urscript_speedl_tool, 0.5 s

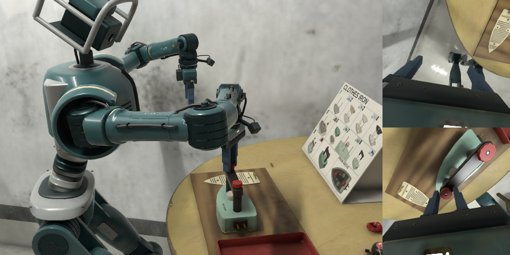R 93 541 1144, 0 100 0, -50 0 -86, 33. L -22 459 1538, 0 100 1, 10 1 -99, 110. Base. Camera 1467, -1 35 94, 100 4 0

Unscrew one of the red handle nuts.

speedl(in_tool([0.000, 0.000, -0.001, 0.00, 0.00, 1.35]), a=5) # right
rq_move(254) # right
speedl(in_tool([0.000, 0.000, 0.000, 0.00, 0.00, 0.00]), a=5) # left
rq_move(0) # left
set_base([0.000, 0.000, 0.000])
